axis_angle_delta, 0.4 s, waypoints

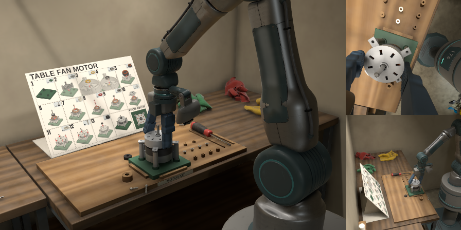R 441 58 104, 1 0 -100, -100 -5 -1, 82. Base. Camera -441 611 579, 78 -51 -35, -56 -83 -2

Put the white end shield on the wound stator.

position: 0.0 0.0 -0.5; rotation: 0.31 0.95 -0.02 0.5; gripper: 7.2
base: 0.0 0.0 0.0
